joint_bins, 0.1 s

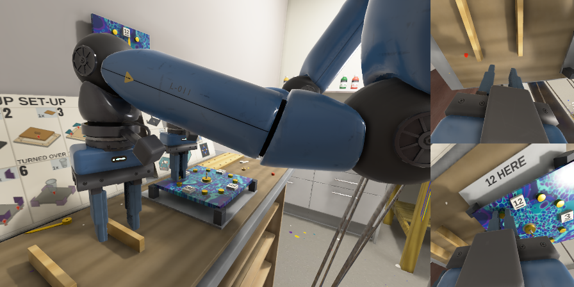R joints -31 24 70 0 -94 49, 506 40 923, 0 0 -100, -31 -95 0, 13. L joints 15 -3 110 0 -107 -34, 397 304 949, 0 0 -100, -32 -95 0, 34. Torso joints 817. Base. Camera 141 466 1136, 49 -85 -21, -86 -51 5

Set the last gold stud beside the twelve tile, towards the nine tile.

128 129 125 128 130 128 1 128 128 128 128 128 128 91 128 128 128 128
